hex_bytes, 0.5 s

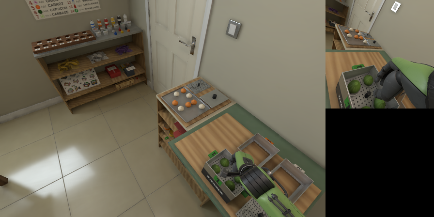R 297 659 264, 2 100 8, 39 -8 92, 19, tips 15 30 125, 24 63 126, 6 64 126, -10 40 66. Base. Camera 822, 0 74 67, 100 0 0

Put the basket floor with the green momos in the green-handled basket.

7FE7FE7EF7F47FD808CE6800800800800800800800800800800800800800800800
